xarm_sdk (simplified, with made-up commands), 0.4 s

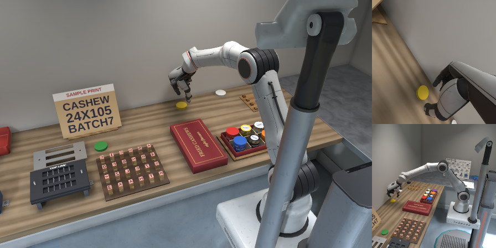R 807 76 77, 6 -24 -97, 96 28 -1, 38, tips 21 26 177, 21 108 178, 9 62 105, -14 57 94, -30 55 84. Camera -435 537 914, 74 -29 -61, -35 -93 1
arm.set_servo_cartesian([806.9, 75.6, 77.3, -179.2, 14.4, 106.4])
arm.set_gripper_position(236)
arm.move_thumb(21.1, 25.7, 176.7)
arm.move_index(21.5, 107.6, 178.1)
arm.move_middle(9.2, 62.1, 104.8)
arm.move_ring(-13.9, 56.8, 93.6)
arm.move_little(-30.5, 55.5, 84.3)

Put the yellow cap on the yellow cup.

arm.set_servo_cartesian([822.3, 80.3, 62.9, -179.9, 15.0, 105.8])
arm.move_thumb(21.2, 26.0, 176.7)
arm.move_index(21.5, 108.0, 178.1)
arm.move_middle(9.2, 61.8, 104.2)
arm.move_ring(-13.9, 57.2, 93.5)
arm.move_little(-30.2, 55.5, 84.4)
